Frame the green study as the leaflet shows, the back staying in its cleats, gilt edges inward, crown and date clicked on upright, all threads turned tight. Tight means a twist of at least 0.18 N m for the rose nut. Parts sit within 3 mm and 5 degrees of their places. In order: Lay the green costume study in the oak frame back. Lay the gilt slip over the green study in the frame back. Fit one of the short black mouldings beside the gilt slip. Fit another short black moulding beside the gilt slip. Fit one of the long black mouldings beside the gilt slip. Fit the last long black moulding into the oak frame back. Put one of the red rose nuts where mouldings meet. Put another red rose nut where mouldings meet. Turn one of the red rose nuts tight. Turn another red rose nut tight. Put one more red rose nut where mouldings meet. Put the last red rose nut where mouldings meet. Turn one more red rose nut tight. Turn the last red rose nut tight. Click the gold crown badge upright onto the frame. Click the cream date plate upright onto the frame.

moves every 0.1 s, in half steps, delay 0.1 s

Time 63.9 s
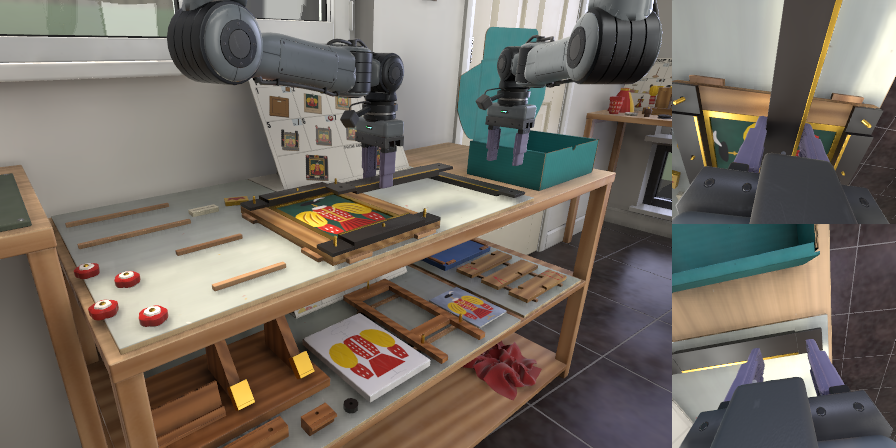C521 R595563507500600500563500422056e593501417 L516566468500600501567501426043e456498401

L472500452500446498500
L472500452500446498500
L474500453498444500500
L474500455500444500500
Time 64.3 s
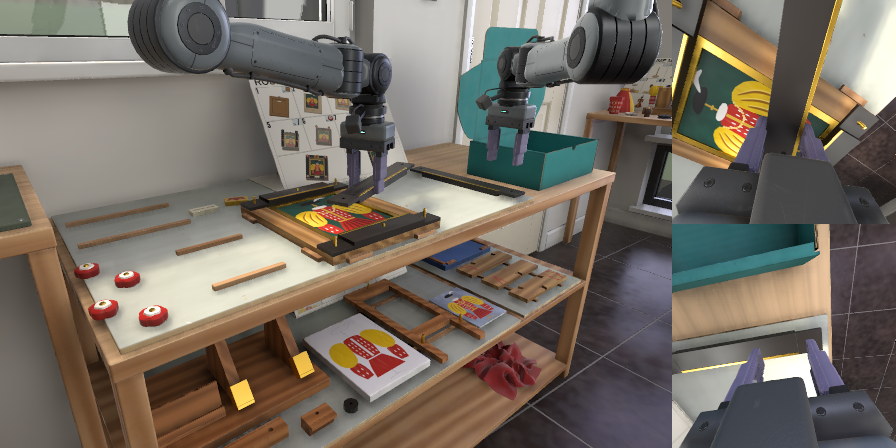C521 R595563507500600500563500422056e593501417 L509566457500600500592500461043e449494392

L474500455500446500500
L472500452500446500500
L472500452500444500500
L472500452500444500500
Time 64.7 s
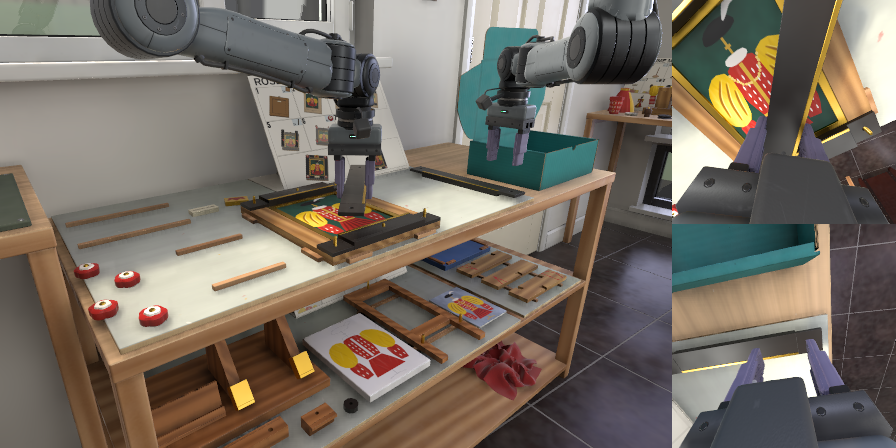C521 R595563507500600500563500422056e593501417 L503566447500600500600500503043e442489385

L472500452500444500500
L474500453500444500500
L474502455500446502500
L477506459500452502500
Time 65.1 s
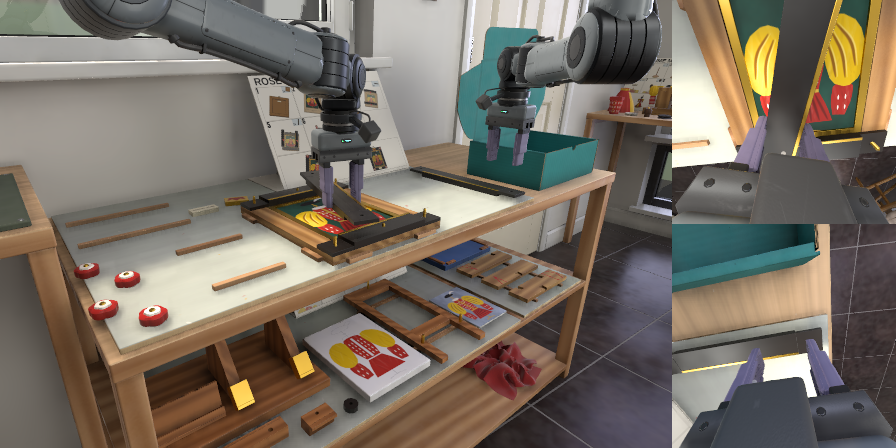C521 R595563507500600500563500422056e593501417 L497566436500600500589500545043e440484376

L479510468500460500500
L488514479500474500500
L494514489502488500500
L496508499
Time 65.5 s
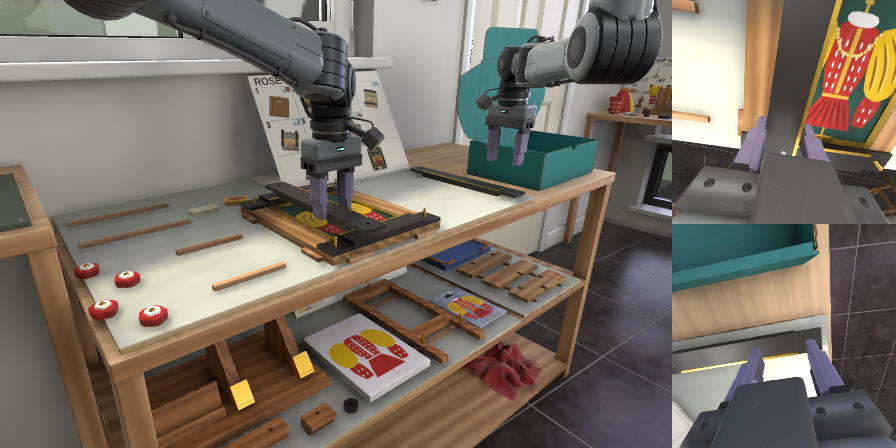C521 R595563507500600500563500422056e593501417 L494569431500600500578500563043e444480367

L498502500500500500500
hold
hold
L484500501
